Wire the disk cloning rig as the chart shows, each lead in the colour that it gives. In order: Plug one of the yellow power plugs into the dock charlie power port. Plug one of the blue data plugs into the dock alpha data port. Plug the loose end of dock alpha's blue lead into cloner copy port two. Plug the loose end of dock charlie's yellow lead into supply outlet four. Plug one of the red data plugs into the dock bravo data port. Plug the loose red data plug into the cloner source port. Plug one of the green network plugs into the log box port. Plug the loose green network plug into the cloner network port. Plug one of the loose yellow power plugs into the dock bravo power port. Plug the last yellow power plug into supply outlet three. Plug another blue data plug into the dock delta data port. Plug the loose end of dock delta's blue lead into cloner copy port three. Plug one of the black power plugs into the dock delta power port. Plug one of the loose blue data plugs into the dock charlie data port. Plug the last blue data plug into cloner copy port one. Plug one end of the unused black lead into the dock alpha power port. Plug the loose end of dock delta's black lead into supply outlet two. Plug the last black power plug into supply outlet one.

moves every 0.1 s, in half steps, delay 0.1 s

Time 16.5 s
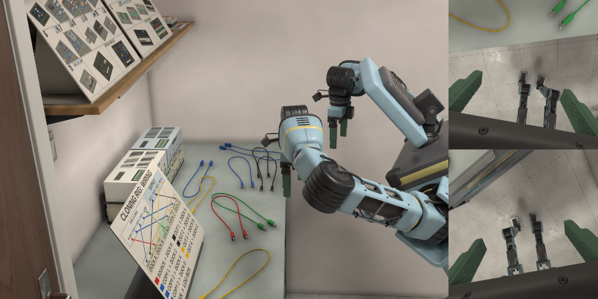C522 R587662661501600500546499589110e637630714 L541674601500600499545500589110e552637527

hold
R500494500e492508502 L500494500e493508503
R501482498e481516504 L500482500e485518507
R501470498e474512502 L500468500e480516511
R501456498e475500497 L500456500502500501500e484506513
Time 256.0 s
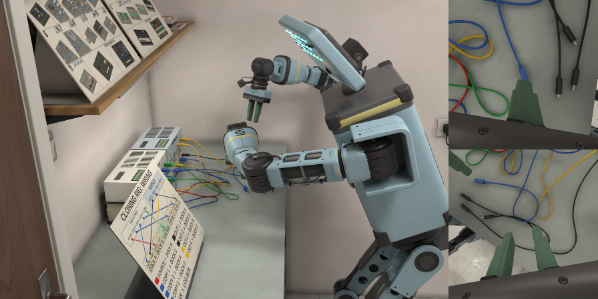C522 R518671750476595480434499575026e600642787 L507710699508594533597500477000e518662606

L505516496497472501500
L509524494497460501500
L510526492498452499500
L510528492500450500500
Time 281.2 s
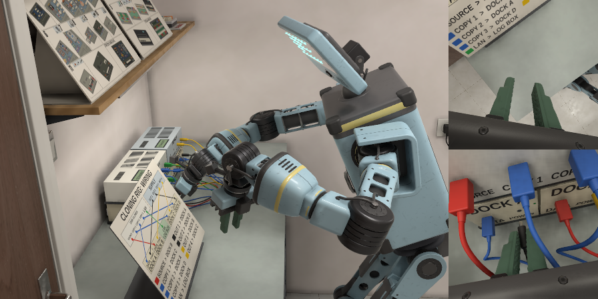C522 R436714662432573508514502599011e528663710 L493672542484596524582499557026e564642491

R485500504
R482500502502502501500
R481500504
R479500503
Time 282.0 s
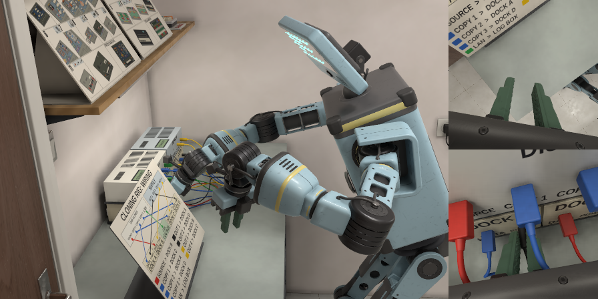C522 R430714663433573509515501599011e527662704 L493671542484596524582499557026e565642491

hold
hold
hold
R488500504
R499500502
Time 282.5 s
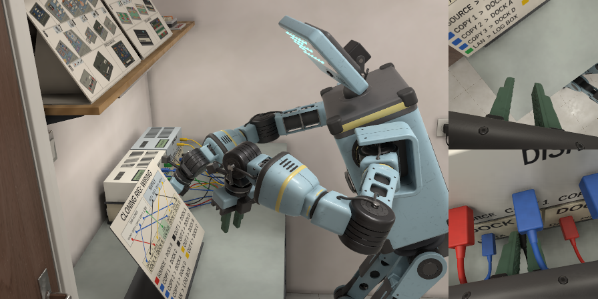C522 R430714663433573509515501599011e527662703 L493671542484596524582499557026e564642491

R504500501
R507500500
R508500498
hold
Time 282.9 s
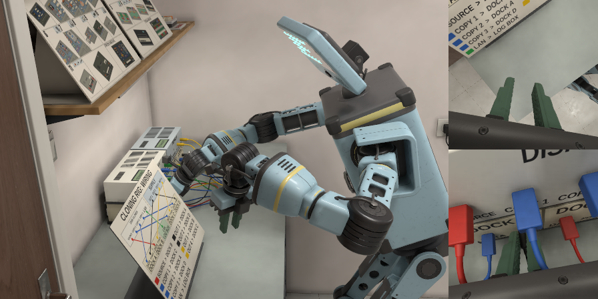C522 R430714663431572509514501599011e527663705 L492672542484596525582499557026e564642491

R508500498498500499500
hold
hold
R497498501
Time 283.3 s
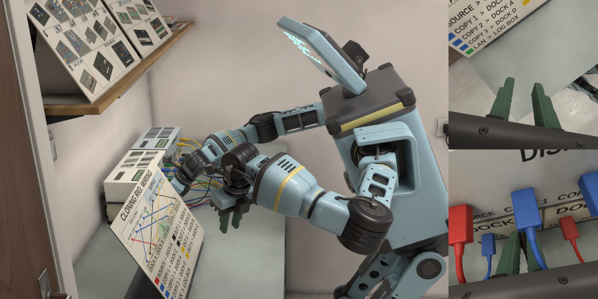C522 R430714663431572509514502599011e528663705 L493672542484596524582499557026e564642491

R489498502
R486498503
R488500504
R493500503e498492506
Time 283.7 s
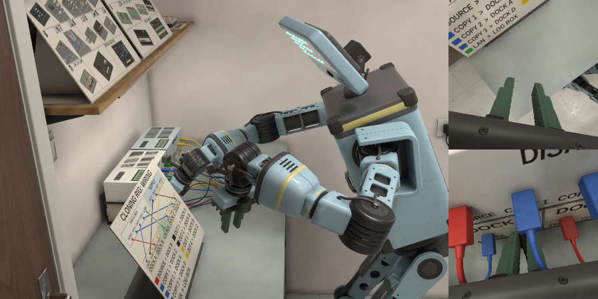C522 R430714663432573509515502599011e527663704 L493672542484596524582499557026e565642491

R499500502501500503518
R499500502
hold
R502500501
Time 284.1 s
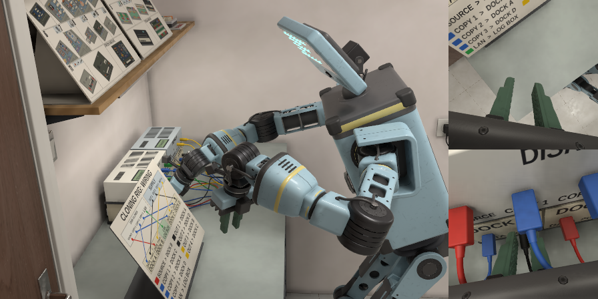C522 R429714663432572509515502599028e527662705 L493672542484596524582499557026e564643491

R504498501
R516486499
R529468496
R545452494
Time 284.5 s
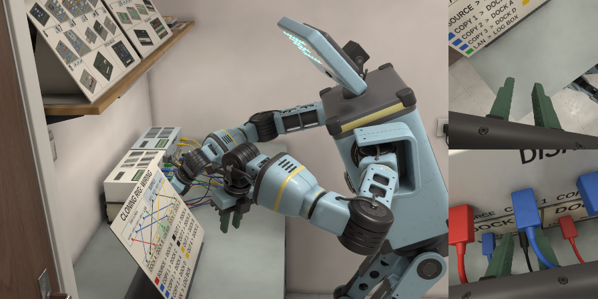C522 R432712663432572509515502599028e527661708 L493672542484596525582499557026e564643491

R553442493
R561438493501496498500
R564438495503492495497e507464543
R568444503508484488500e509460547
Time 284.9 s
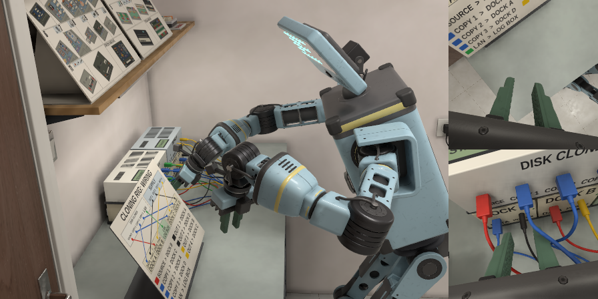C522 R443699661432573508513501599028e529655718 L493672542484596525582499557026e564642491

R573454511511474483496e513462552
R574470519515464479500e518468556
R568478525517456475500e522468556
R560490529518450474500
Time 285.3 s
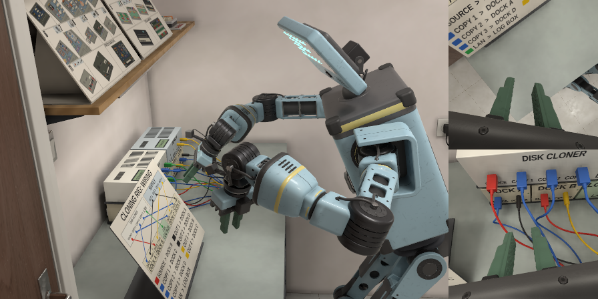C522 R459690664439580501491492599024e533647730 L493672542484596525582499557026e564642491

R556500531517446475495
R551504532514444476500
R548510533511442476500
R543512532509442480500
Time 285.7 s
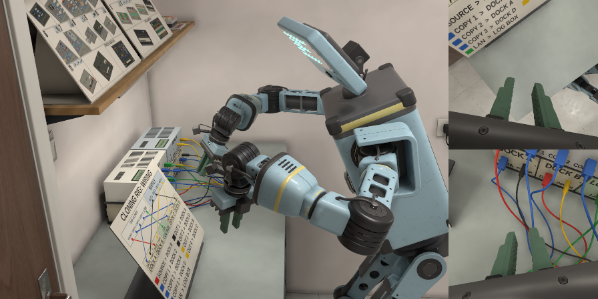C522 R470690671455589490451485586019e538645741 L493672542484596525582499557026e564643491

R542514534506442480495
R541516533505442482500e527500535
R540518534501440484497e526502532 Le501494498
R537518535499440487500
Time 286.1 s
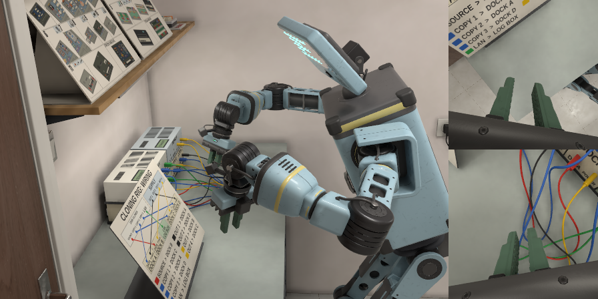C522 R479693678473594479418489557011e544646748 L493672543484596525582499557026e564642491

R538518536496440488500
R540518534493440488500
R539518532492440490497
R538518533490440490500
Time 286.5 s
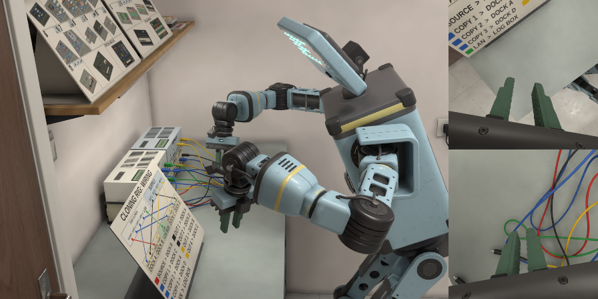C522 R487697686492595469401497517006e549649754 L493672543484596525582499557026e565642491

R538518533486440493500
R539520532483440493500e519512515
R542524531482442495495
R540526527481446496500
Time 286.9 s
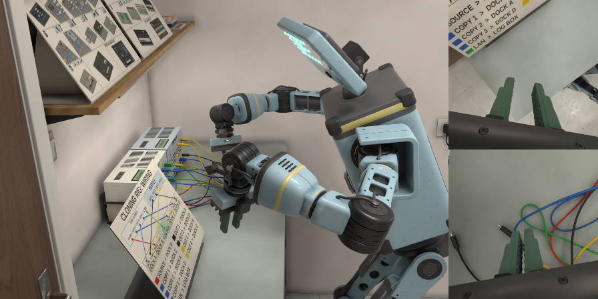C522 R496701693512591460404501473000e553653757 L493672543484596525582499557026e565642491

R537530520481454496500
R528534505487470498500
R517534492
R508522491
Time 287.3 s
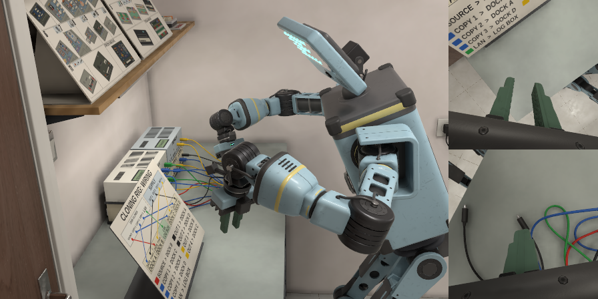C522 R503708695525586456415498447000e555658758 L493672543484596524582499557026e565642491

hold
hold
R500500500
R501502498
R505510493
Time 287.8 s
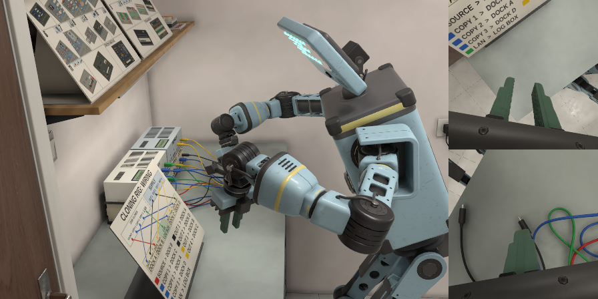C522 R503710695525586456415498447000e556658758 L493672542484596524582499557026e565642491

R510522490
R512534486500502500500
R514538483
R513534485500504500500
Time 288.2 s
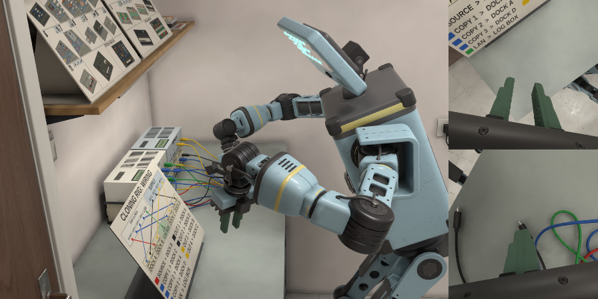C522 R506716692525586456414498448000e556661757 L493672542484596524582499557026e565642491

R508524491
R496514502
R482504509499500502531
hold
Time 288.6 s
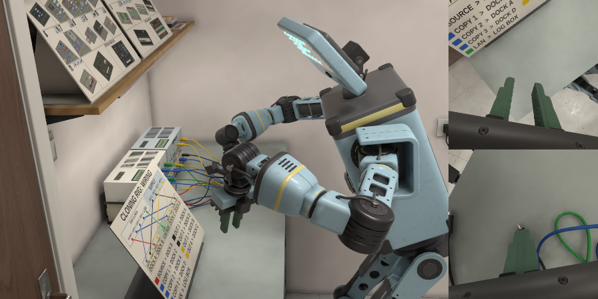C522 R505719691524586455414498449006e556663757 L493672542484596525582499557026e565642491

R495498504
Re498492499
R500500500
R501510496
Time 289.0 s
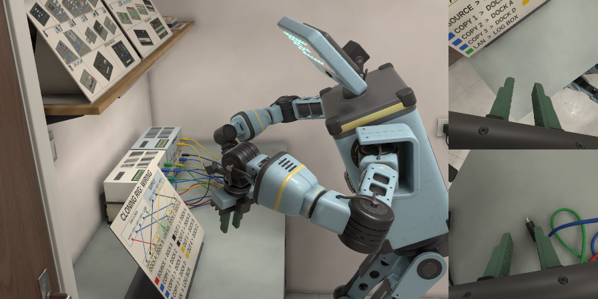C522 R504719692523586455414497449031e556662757 L493671542484596524582499557026e565641491

R505520493
R506518492
R508524491
R510524492502500497469
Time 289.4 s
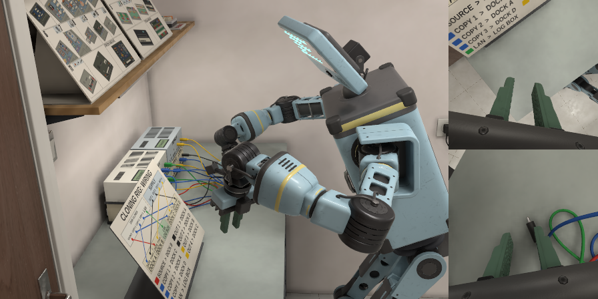C522 R504720691522586455414495450031e556663757 L493672543484596524582499557026e565641491

hold
R512524493
hold
hold
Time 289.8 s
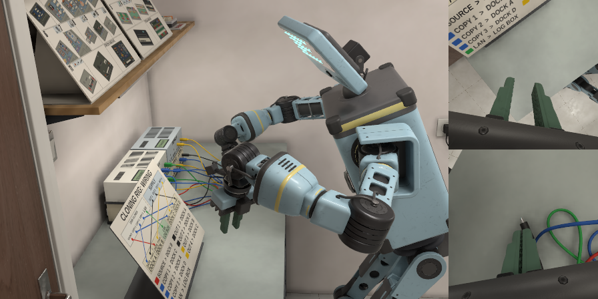C522 R503720691521587455413495451000e556663757 L493672542484596524582499557026e565641491

hold
hold
hold
R512510501
R508498506
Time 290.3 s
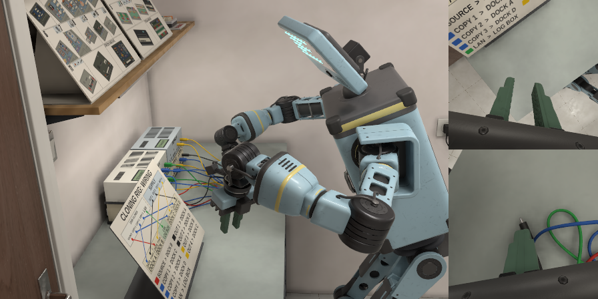C522 R504720691521587455413495451000e556663757 L493672542484596524582499557026e565641491

R502490508501498496500
R497484508499498497531
hold
R499496502
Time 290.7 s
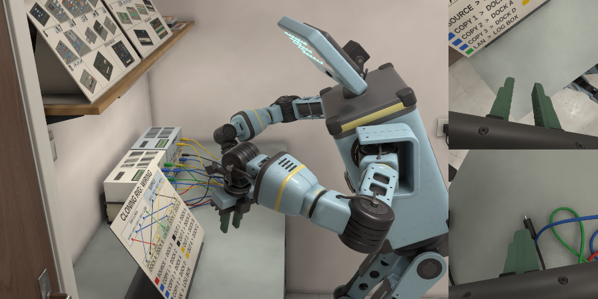C522 R504718692524586455414497449010e556662757 L493672542484596525582499557026e565641491

hold
hold
hold
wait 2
R505492489500492500493
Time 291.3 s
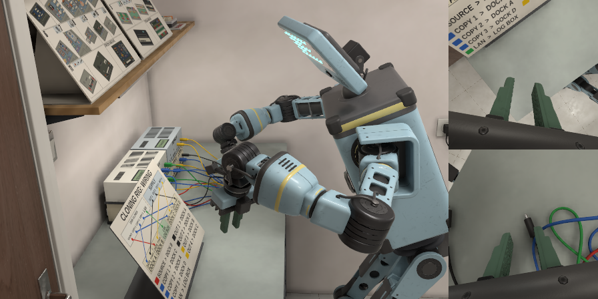C522 R504718693524586455414498449031e556662757 L493672542484596524582499557026e565641491

R509486480500484500490
R511492469502480501500
R514506466500480500500
R509518470500486500500
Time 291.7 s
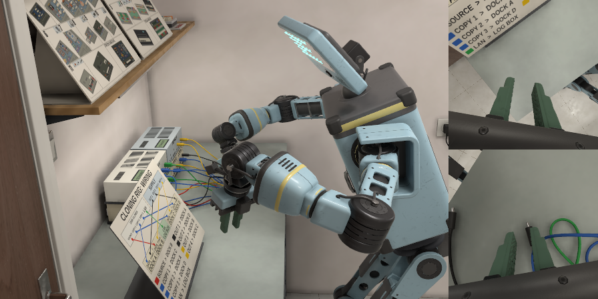C522 R506716688528587459420498440021e552662753 L493672542484596524582499557026e565641491

R504526481e486506485
R500528490500498500500
R498522499
R493514510
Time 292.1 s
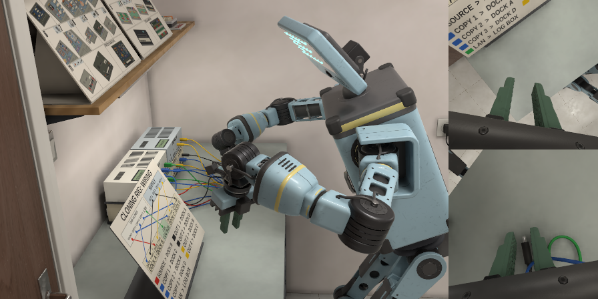C522 R506721684530587460423498436021e551664751 L493672542484596524582499557026e565641491

R485506519
R481502521
R482502519
R489504512
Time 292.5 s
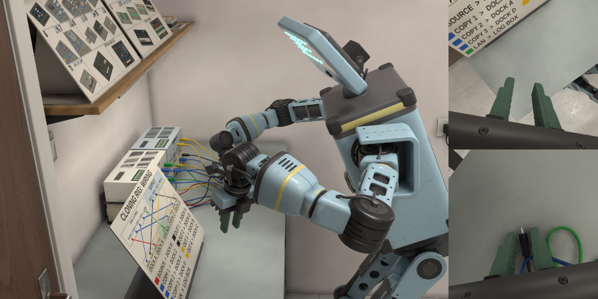C522 R504723688530587460423498436021e550664751 L493672543484596525582499557026e565641491

R497506505
R500504500
hold
R500504500500500500479
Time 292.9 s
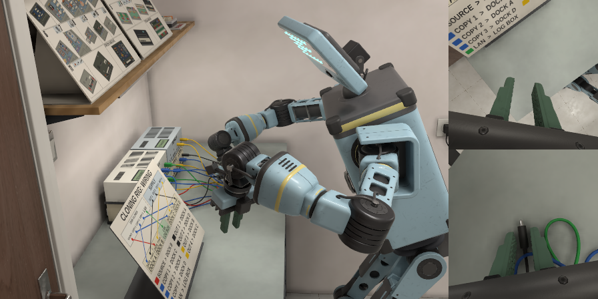C522 R503723689530587460423497436021e550664751 L493672542484596525582499557026e565641491

hold
R498504499500500500500
hold
hold
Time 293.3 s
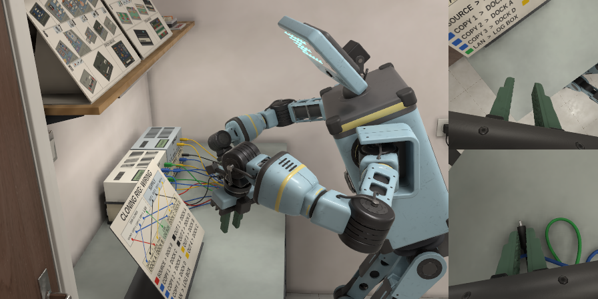C522 R503723689531586460423498436010e550664751 L493672543484596524582499557026e565641491

hold
hold
R510496485500500500497
R521486473
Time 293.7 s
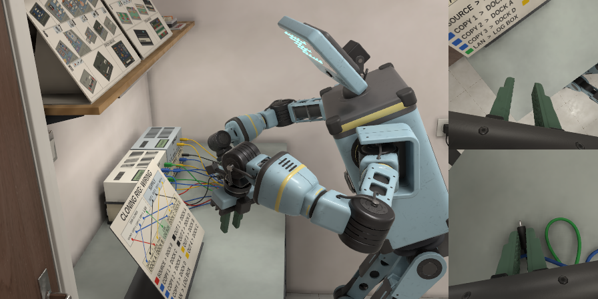C522 R503723689531586460423498436010e550664751 L493672543484596524582499557026e565641491

R532470461
R538458456502502501506
R543448452503504499500
R543440452503508499500e497472508
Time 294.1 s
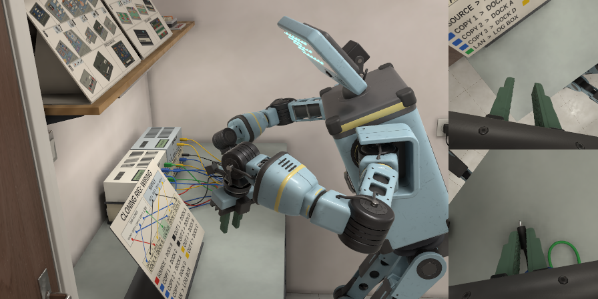C522 R510716680530587461423498436011e551662752 L493672542484596525582499557026e565641491

R535428459508516498500
R526420469513528499500
R508420488517540500500
R489428509522550500500
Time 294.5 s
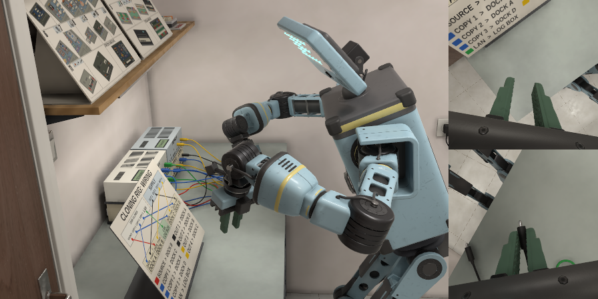C522 R517700672525589462414502449011e550653754 L493672542484596525582499557026e565642491

R472442530523554499500
R462456542522556500500e508456510
R453468550518558502500e514462515
R448476559517558504500
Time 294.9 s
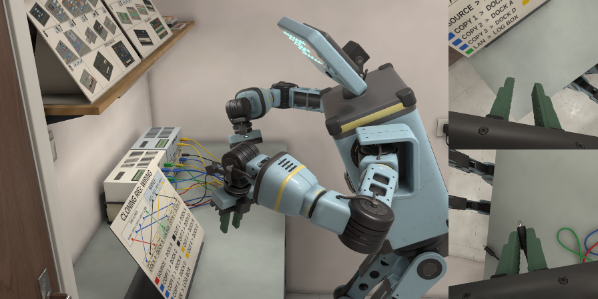C522 R510688678511594469401508488011e552644756 L493672542484596525582499557026e565641491

R444484564515558506500
R440486566514558507500
R441490569512558508500
R440492570509558508500
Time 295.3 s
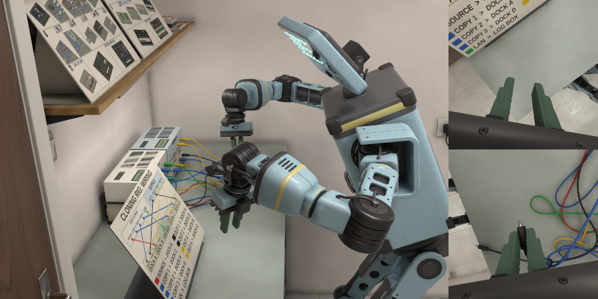C522 R498685692496597477405504532011e555641759 L493672542484596525582499557026e565641491

R437494571506558509500
R437496571505556511500e512490508
R439496572503556514500e510490507
R439494572500556514500e508494506
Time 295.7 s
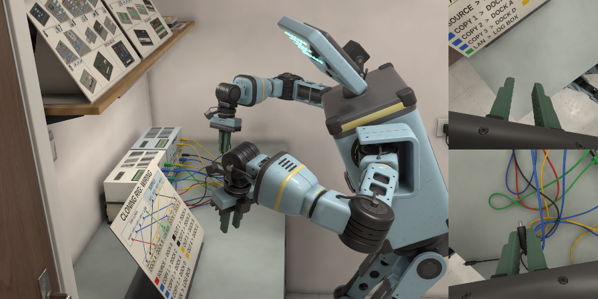C522 R485683708482597486427496568011e557639760 L493672542484596524582499557026e565641491

R439498572498556513500
R437496571497556515500
R438500569496554517500
R439500567495554518500
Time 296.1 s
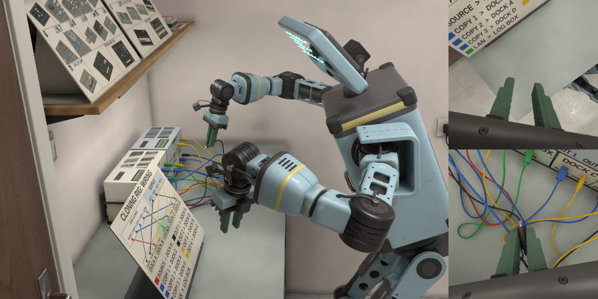C522 R472683723468595494462493592011e557640761 L493672542484596524582499557026e565641491

R440506566493552517500
R443512563492550519500
R450532548490544518500
R456550533491534516500e492520494
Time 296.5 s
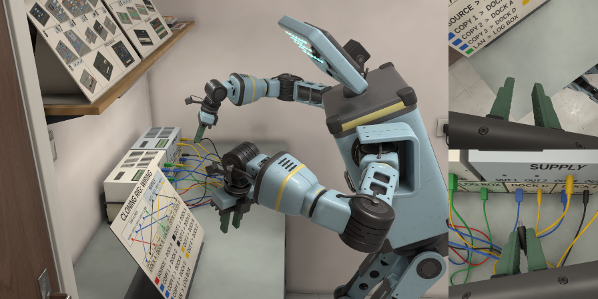C522 R459685737456590503500497600011e556643759 L493672542484596524582499557026e565641491

R459550518495522511500
R460536509498512506500
R464520502
R473510504
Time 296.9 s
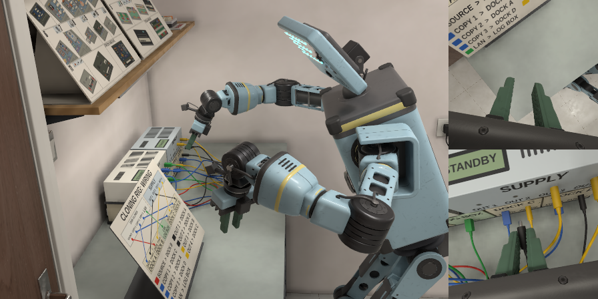C522 R450694741451587506514501599011e551646756 L493672543484596524582499557026e565641491

R486502503500500500500
R496500499
hold
hold
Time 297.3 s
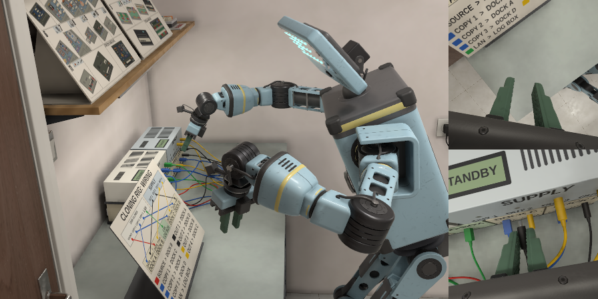C522 R448695741451587506515501599011e550647754 L493672543484596524582499557026e565641491

R490500500500500510490
R481502504503500521500
R479502505501500516500
R481500504500500507500
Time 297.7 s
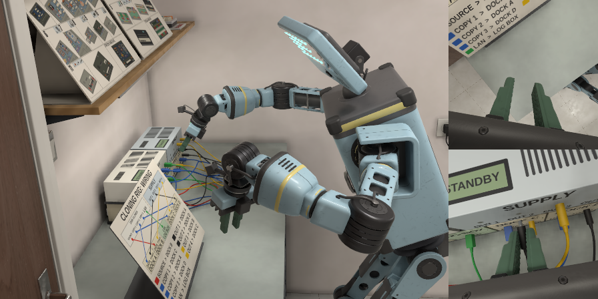C522 R445695742443582507515501599010e551648755 L493672543484596524582499557026e565641491

R479498503
R477500501
R479498503
R479500503
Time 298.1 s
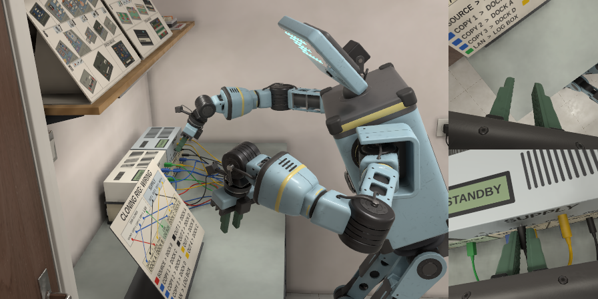C522 R442695742443582507515502599010e549649753 L493672542484596525582499557026e565641491

hold
hold
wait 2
R497500501
R506500499
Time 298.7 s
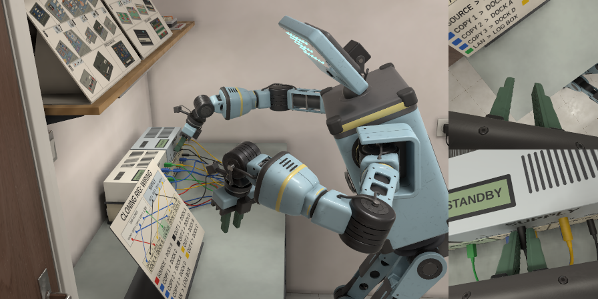C522 R441695743443582507515501599010e548649752 L493672542484596525582499557026e565641491

R508498498
R511498498
hold
R509498497
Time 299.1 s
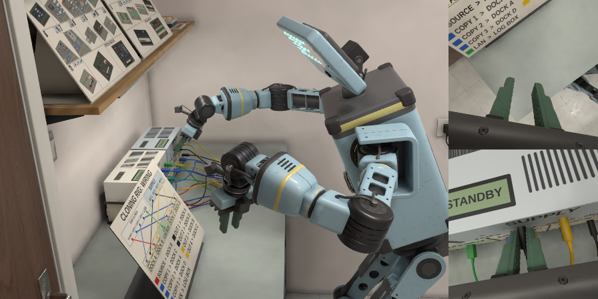C522 R441695742442581507515501599010e549649753 L492672542484596524582499557026e565641491

hold
hold
R506498499
R497498501
R490498500
